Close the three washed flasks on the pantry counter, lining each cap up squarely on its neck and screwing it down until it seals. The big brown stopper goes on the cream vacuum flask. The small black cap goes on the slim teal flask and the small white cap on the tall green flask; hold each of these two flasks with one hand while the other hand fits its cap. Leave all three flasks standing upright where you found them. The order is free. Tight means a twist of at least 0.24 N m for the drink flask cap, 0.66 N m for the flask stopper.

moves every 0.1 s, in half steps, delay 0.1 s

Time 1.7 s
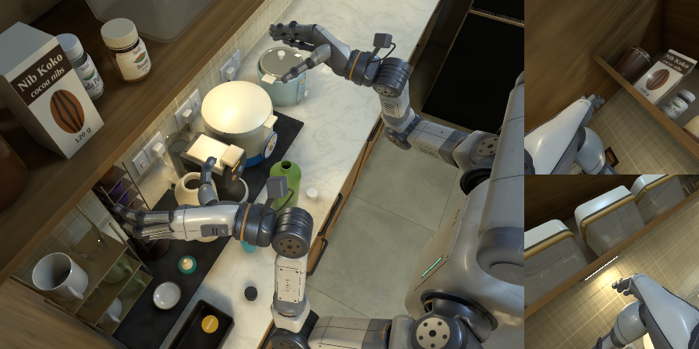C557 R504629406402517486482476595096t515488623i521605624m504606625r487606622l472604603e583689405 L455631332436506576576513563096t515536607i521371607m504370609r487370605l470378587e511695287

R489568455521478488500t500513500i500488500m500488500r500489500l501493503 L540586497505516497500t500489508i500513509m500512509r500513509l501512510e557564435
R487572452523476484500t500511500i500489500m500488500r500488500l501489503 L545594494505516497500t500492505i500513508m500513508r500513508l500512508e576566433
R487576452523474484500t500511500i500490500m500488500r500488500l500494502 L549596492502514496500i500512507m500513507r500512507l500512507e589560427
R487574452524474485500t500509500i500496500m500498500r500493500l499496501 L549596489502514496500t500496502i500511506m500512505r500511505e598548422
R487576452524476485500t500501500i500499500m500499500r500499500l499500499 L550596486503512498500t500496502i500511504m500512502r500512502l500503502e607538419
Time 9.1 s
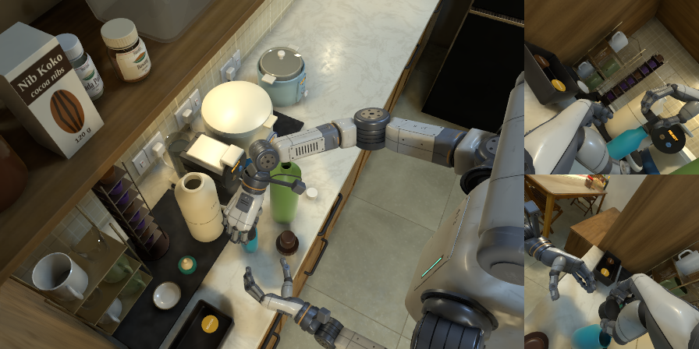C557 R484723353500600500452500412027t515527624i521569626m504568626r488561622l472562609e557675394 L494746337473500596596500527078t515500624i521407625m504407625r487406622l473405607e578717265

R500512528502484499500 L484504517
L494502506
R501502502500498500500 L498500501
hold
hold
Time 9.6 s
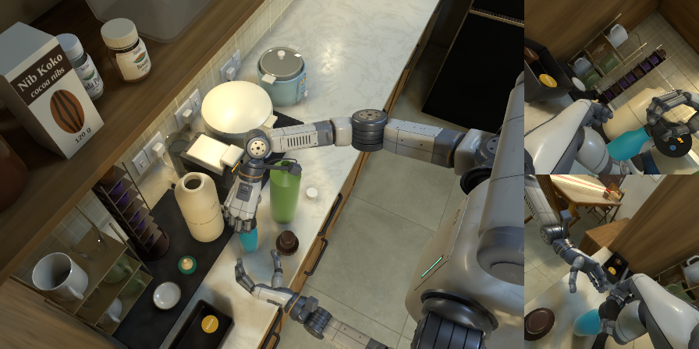C557 R485725360500600500465500407027t515527624i521569626m504568626r488561622l472562609e555674392 L489747341473500596596500527078t515500624i521407625m504407625r487406622l473405607e573718268

hold
Le494500490
Le485502479
Le480502475
Le478500476
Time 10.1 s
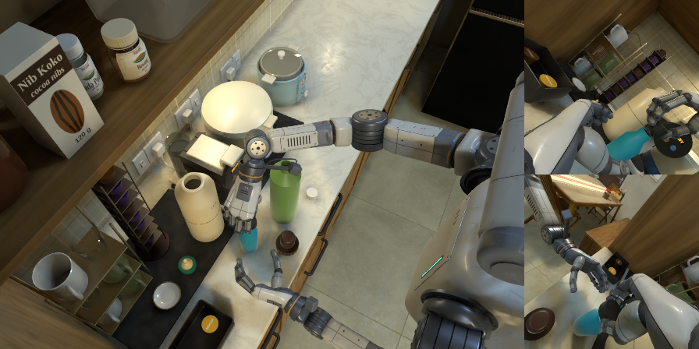C557 R485725360500600500465500406027t515527624i521569626m504568626r488561622l472562609e555674392 L489747341473500596596500527078t515500624i521407625m504407625r487406622l473405607e571718266

Le477498477
Le474498476
Le472498477
L500500500e469498476
Le468496478
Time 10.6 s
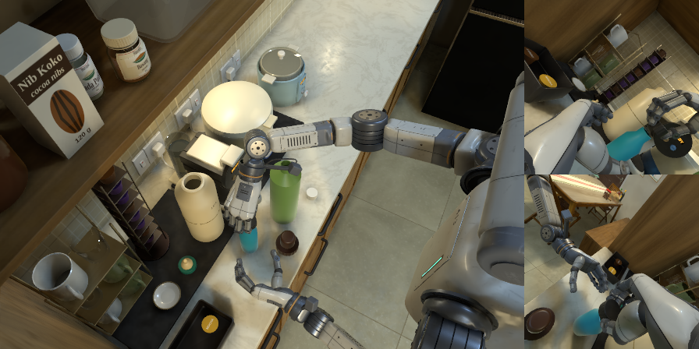C557 R485725360500600500465500406027t515527624i521569626m504568626r488561622l472562609e555674392 L489747341473500596596500527078t515500624i521407625m504407625r487406622l473405607e565718260

Le463494478
Le461494479
L500500500e458492481
Le456490485
Le454488486
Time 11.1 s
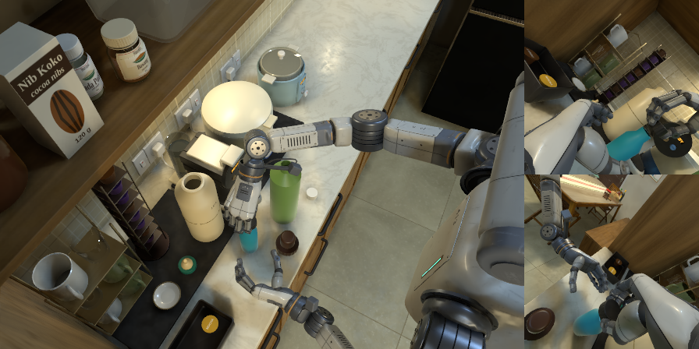C557 R485725360500600500465500406027t515527624i521569626m504568626r488561622l472562609e555674392 L489747341472500596596500528078t515500624i521407625m504407625r487406622l473405607e555716254

L496508516e459496506
L489518544
L486518562
L486508565
Rt504533487i499475491m501486494 L485502553
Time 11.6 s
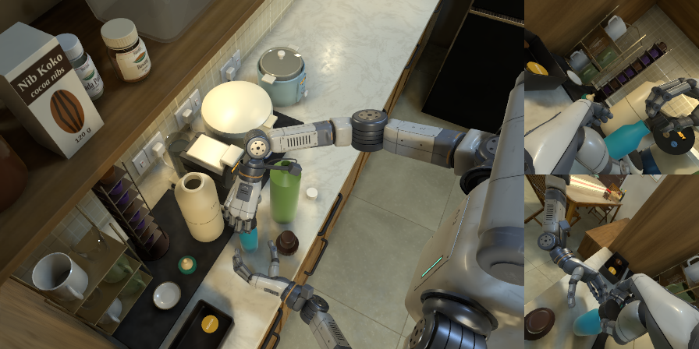C557 R485725360500600500465500406027t515527624i521569626m504568626r488561622l472562609e555674392 L487750351472500596596500528078t515500624i521407625m504407625r487406622l473405607e546716260

L490500537
L495500522
hold
hold
hold
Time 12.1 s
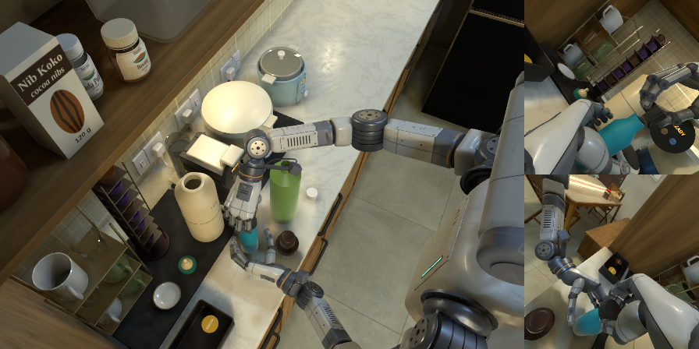C557 R485725360500600500465500406027t515526624i523569626m504568625r488561622l472562609e555674392 L485750358472500596596500528078t515500624i521407625m504407625r487406622l473405607e544717269

Lt500487500i500512500m500512500r500512500l500511502
hold
Lt500488500i500512500m500512500r500512500l500511501
Lt500489500i500512500m500512500r500512500l500512500
Lt500490500i500512500m500512500r500512500l500512500
Lt500491500i500512500m500512500r500512500l500512500
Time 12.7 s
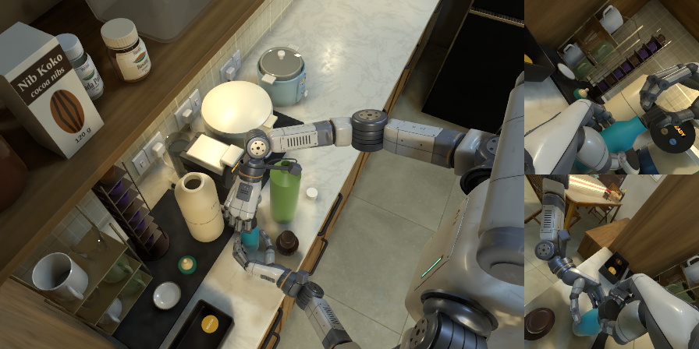C557 R485725360500600500465500406027t515526624i523569626m504568625r488561622l472562609e555674392 L485750358472500596596500528046t515484624i521424626m504423626r487423622l473422609e544717269

Lt500494499i500502499m500500499r500501500l500502500
Rt505534486i497475491 Lt501477495i500507498m500501498r500502499
Lt503462489i500513496m500504497r500502499
Lt503462488i500518495m500509497r501505499
Lt502462487i499523494m500514496l500502500
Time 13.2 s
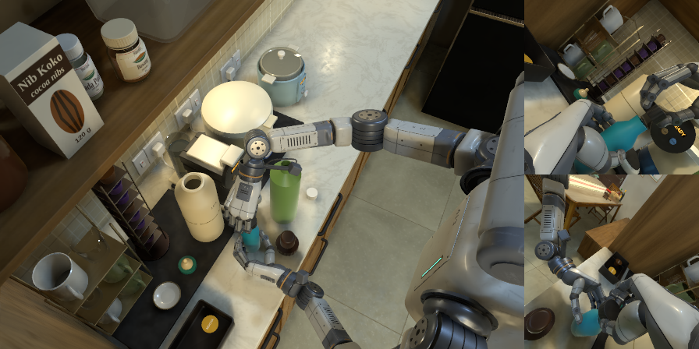C557 R485725360500600500465500406027t516526624i521569626m504567625r488561622l472562609e555674392 L485750358472500596596500528042t516481624i521425625m504424625r487426622l472427609e544717269

Lm501514497l500504500
hold
hold
hold
R498502501
R498504504
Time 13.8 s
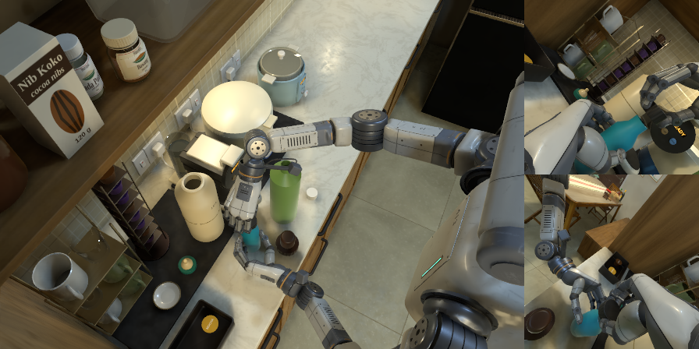C557 R485725360500600500465500406027t516526624i521569626m504567625r488561622l472562609e555674392 L485750358472500596596500528041t516481624i520426625m504425626r488426622l472431609e544717269

R499506505
R497506507
R497506507
R497506507
R499508505 Lt500463487
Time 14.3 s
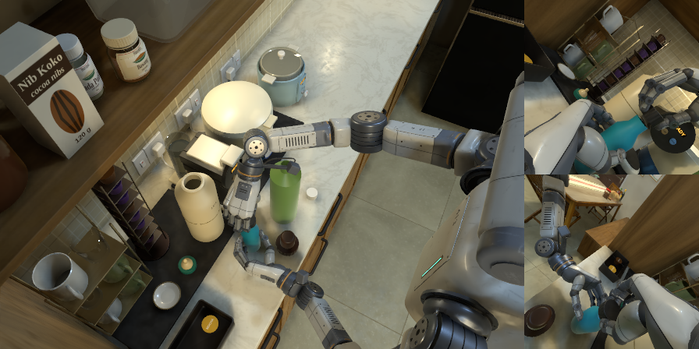C557 R484727362500600500464500407027t516526624i521569626m504567625r488561622l472562609e555675391 L485750358472500596596500528041t516481624i520426625m504425626r488426622l472431609e544717269

R499508503t503534487
R498508501
R497508502
R497508502
R497506499
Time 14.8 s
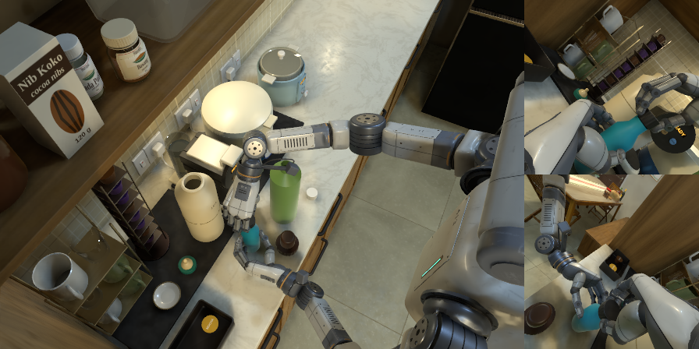C557 R483729362500600500465500407027t516526624i521569626m504567625r488561622l472562609e554675390 L485750358472500596596500528041t516481624i520426625m504425626r488426622l472431609e544717269

R500502496
R504502495
R506502499t502534486
R507502503
R503502505
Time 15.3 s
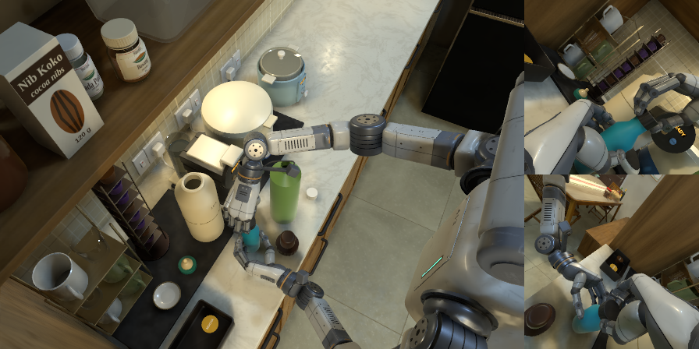C557 R484730362500600500465500406027t515526624i521569626m504567625r488561622l472562609e554676390 L485750358472500596596500528041t515482624i520426625m504425626r488426622l472431609e544717269

R499502505
R498502504
R494500501
R495502499
R498502497
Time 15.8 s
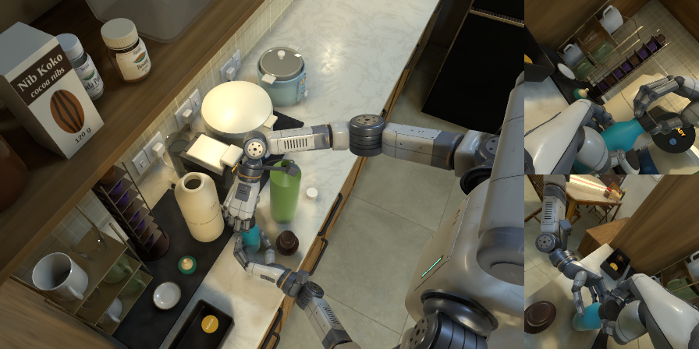C557 R483730363500600500465500406027t515526624i521569626m504567625r488561622l472562609e554676390 L485750358472500596596500528041t515482624i520426625m504425626r488426622l472431609e544717269

R502506496
R503508498
R503510501
R500510500
R500510500
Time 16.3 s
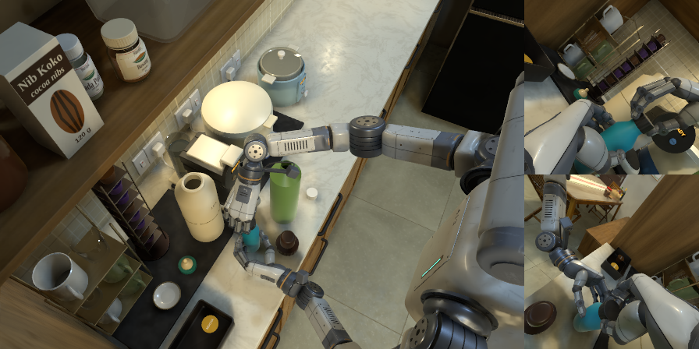C557 R484732362500600500464500407027t515526624i521569626m504567625r488561622l472562609e554677389 L485750358472500596596500528041t515482624i520426625m504425626r488426622l472431609e544717269

R500510500
R500510500
R500510500
R501514502502500499500
R500500500500500500500 L500500500
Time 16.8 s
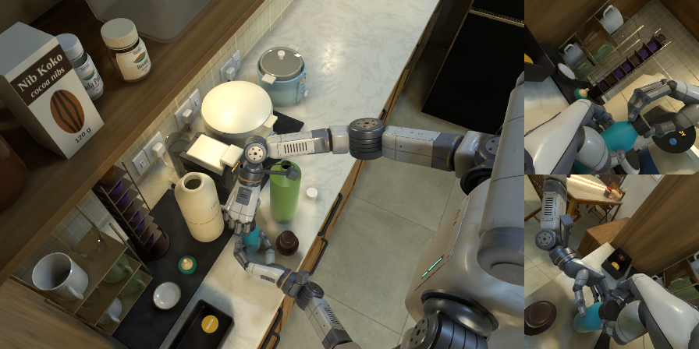C557 R484734362500600499465499406027t515526624i521568625m504567625r488561622l472562609e554677389 L485750358472500596596500528041t515481624i520426625m504425626r488426622l472431609e544717269

hold
hold
hold
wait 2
R499502503503500498500
R499504503503506498500
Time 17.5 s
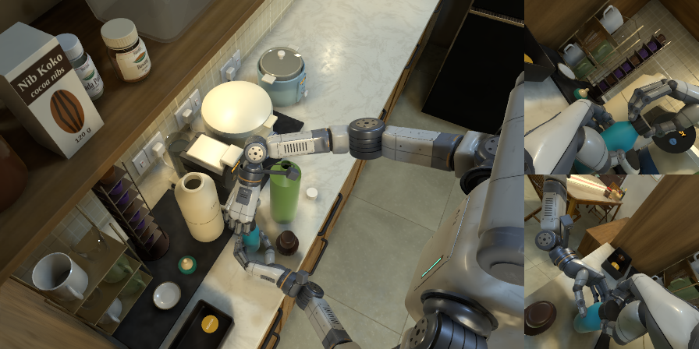C557 R484734362500600499465499406027t515525624i521568625m504567625r488561622l472562609e554677389 L485750358472500596596500528041t515482624i520426625m504425626r488426622l472431609e544717269

R500504500503534501500
R501504502503562501500 L500500500
R503504501501576502500
R502504499501578502500
R501502497498578501500
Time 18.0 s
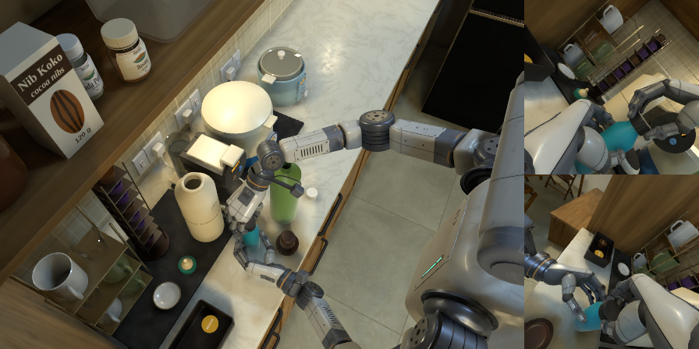C557 R484734362500600502427501431027t514525624i521568625m504567625r488561622l472562609e562680396 L485750358472500596596500528041t515481624i520426625m504425626r488426622l472431609e544717269

R501502497498578501500
R501502497500578500500
R498502497500580500500t506535486i499477492m501488496
R498502497501588502500
R498502497501596502500
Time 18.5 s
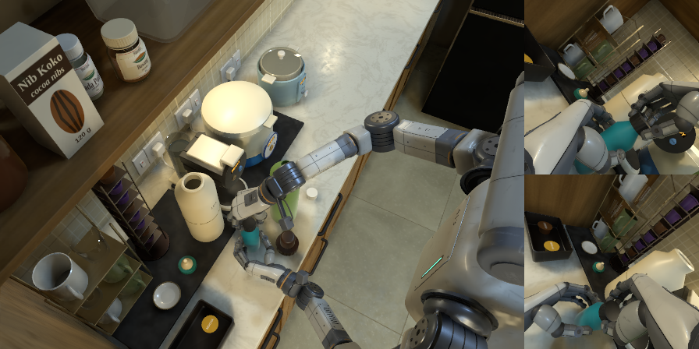C557 R483734362501600501400501498027t513525624i521568625m504567625r488561622l472562609e566683398 L485750358472500596596500528041t515481624i520426625m504425626r488426622l472431609e544717269

R498502497500600500500
R496502498500600500500
R497502499501602502500
R499502498500600500500e445490417 Li501522495m500513496r500506498
R498502497502598499500e436460422
